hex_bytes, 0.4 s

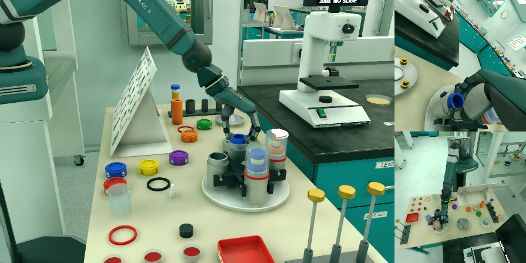R 115 372 857, 1 100 -1, 97 -1 -24, 36, tips 15 19 124, 21 70 126, 4 71 126. Base. Camera 485, 0 39 92, 100 0 0

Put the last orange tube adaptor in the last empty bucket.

87779566088C8A08D175E7FF7CB8018018638027FF864802800800800
